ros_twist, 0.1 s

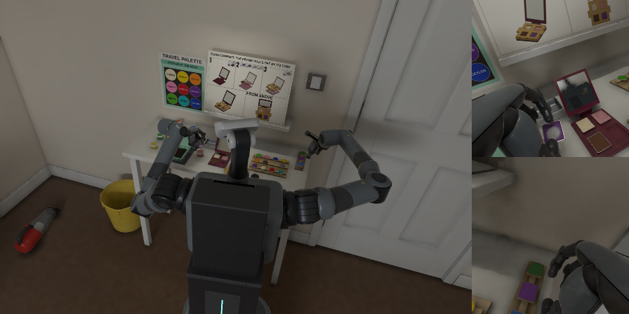R 667 -299 64, 6 33 -94, 95 -31 -5, 18, tips 18 23 108, 26 70 109, 6 44 74, -13 40 67. L 600 238 79, 3 -42 -91, -96 23 -14, 13, tips 18 -26 108, 26 -66 109, 6 -44 68, -13 -41 61. Base. Camera -677 -51 1021, 79 7 -61, 13 -99 6

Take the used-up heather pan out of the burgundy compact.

right_twist: {linear: {x: 0.000, y: 0.000, z: 0.000}, angular: {x: 0.00, y: 0.00, z: 0.00}}
right_gripper: {position: 0.018}
right_thumb: {thumb_x: 0.000, thumb_y: 0.000, thumb_z: 0.000}
right_index: {index_x: 0.000, index_y: 0.000, index_z: 0.000}
right_middle: {middle_x: 0.000, middle_y: 0.000, middle_z: 0.000}
right_ring: {ring_x: 0.000, ring_y: 0.000, ring_z: 0.000}
left_twist: {linear: {x: 0.005, y: 0.013, z: 0.007}, angular: {x: -0.03, y: -0.03, z: -0.02}}
left_gripper: {position: 0.000}
left_thumb: {thumb_x: 0.000, thumb_y: 0.000, thumb_z: 0.000}
left_index: {index_x: 0.000, index_y: 0.000, index_z: 0.000}
left_middle: {middle_x: 0.000, middle_y: 0.000, middle_z: -0.016}
left_ring: {ring_x: 0.000, ring_y: 0.000, ring_z: 0.000}
cmd_vel: {linear: {x: 0.000, y: 0.000}, angular: {z: 0.00}}
